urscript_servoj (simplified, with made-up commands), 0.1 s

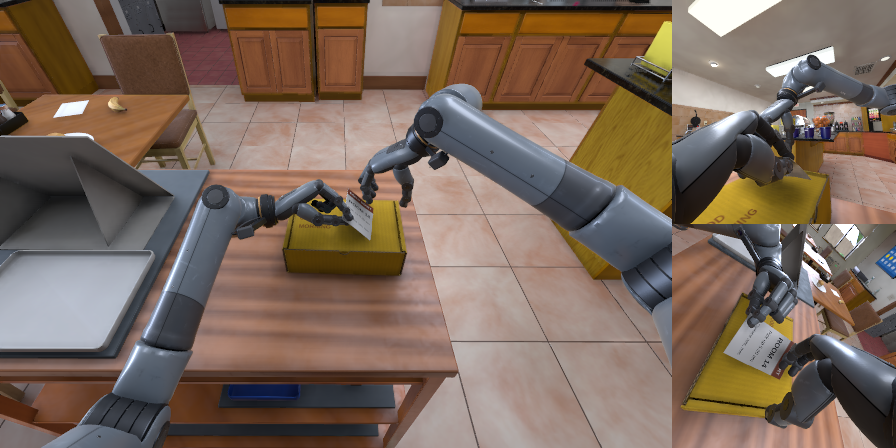R joints 59 49 -46 93 84 -73 -20, 630 -108 978, -2 -11 -99, 39 92 -11, 55, tips 17 11 124, 27 83 125, 6 82 124, -16 83 121. L joints 22 12 -6 96 95 -66 -27, 565 -16 983, -18 -86 -48, -58 49 -66, 0, tips 16 -42 122, 24 -52 124, 6 -45 64, -14 -43 56. Torso joints 641. Base. Head 0 45. Camera 132 1 1398, 71 0 -71, 0 -100 0
right: servoj([1.0378, 0.8625, -0.8078, 1.6190, 1.4737, -1.2663, -0.3419])
right: rq_move(109)
right: set_thumb([0.017, 0.011, 0.124])
right: set_index([0.027, 0.083, 0.125])
right: set_middle([0.006, 0.082, 0.124])
right: set_ring([-0.016, 0.083, 0.121])
left: servoj([0.3856, 0.2166, -0.1081, 1.6763, 1.6604, -1.1464, -0.4682])
left: rq_move(255)
left: set_thumb([0.016, -0.042, 0.122])
left: set_index([0.024, -0.052, 0.124])
left: set_middle([0.006, -0.045, 0.064])
left: set_ring([-0.014, -0.043, 0.056])
set_torso([0.641])
set_base([0.000, 0.000, 0.0000])
set_head([-0.0004, 0.7850])

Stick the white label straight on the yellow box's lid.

right: servoj([1.0558, 0.8541, -0.8228, 1.6143, 1.4667, -1.2915, -0.3442])
right: set_middle([0.006, 0.083, 0.124])
left: servoj([0.3774, 0.2106, -0.1108, 1.6576, 1.6612, -1.1463, -0.4952])
left: set_thumb([0.019, -0.051, 0.120])
left: set_index([0.023, -0.042, 0.120])
left: set_ring([-0.013, -0.043, 0.057])
